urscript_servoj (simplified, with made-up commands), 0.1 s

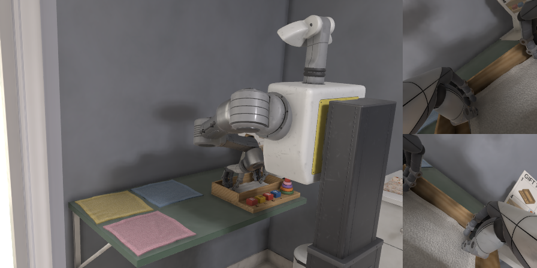R joints 27 75 -73 104 -12 -34 102, 579 -414 39, 20 -1 -98, 98 0 20, 10, tips 16 38 134, 25 64 135, 7 64 135, -11 64 131. L joints 74 -6 -88 63 -157 75 -80, 584 -227 39, 21 0 -98, -98 1 -21, 10, tips 16 -37 134, 25 -64 135, 7 -64 135, -12 -64 132. Torso joints 787. Base. Camera -603 1005 669, 74 -64 -22, -65 -76 4
right: servoj([0.4717, 1.3028, -1.2748, 1.8165, -0.2077, -0.5953, 1.7861])
right: rq_move(231)
right: set_thumb([0.016, 0.038, 0.134])
right: set_index([0.025, 0.064, 0.135])
right: set_middle([0.007, 0.064, 0.135])
right: set_ring([-0.011, 0.064, 0.131])
left: servoj([1.2930, -0.0962, -1.5369, 1.1041, -2.7320, 1.3141, -1.4019])
left: rq_move(229)
left: set_thumb([0.016, -0.037, 0.134])
left: set_index([0.025, -0.064, 0.135])
left: set_middle([0.007, -0.064, 0.135])
left: set_ring([-0.012, -0.064, 0.132])
set_torso([0.787])
set_base([0.000, 0.000, 0.0000])

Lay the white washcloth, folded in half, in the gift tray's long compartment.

right: servoj([0.4670, 1.2952, -1.2723, 1.8077, -0.2134, -0.5934, 1.7871])
right: set_thumb([0.017, 0.038, 0.135])
left: servoj([1.2886, -0.0998, -1.5400, 1.0955, -2.7353, 1.3082, -1.4012])
left: set_middle([0.007, -0.064, 0.136])
set_base([0.000, 0.000, -0.0001])
